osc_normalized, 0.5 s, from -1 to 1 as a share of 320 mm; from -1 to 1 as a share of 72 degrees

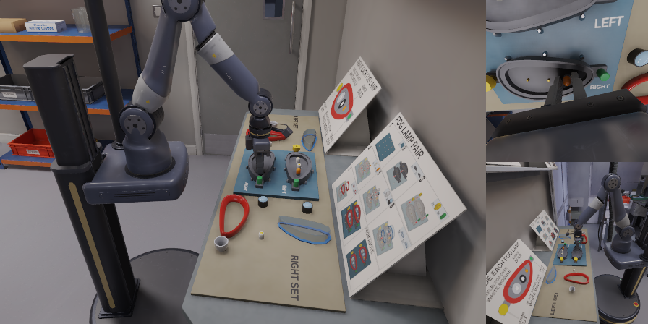R 420 -49 48, 1 0 -100, 0 -100 0, 21. Base. Camera 307 -953 625, 6 85 -52, 100 -7 -1

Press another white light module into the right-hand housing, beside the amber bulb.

[0.000, -0.004, 0.079, 0.000, 0.000, 0.000, 0.62, 0.000, 0.000, 0.000]
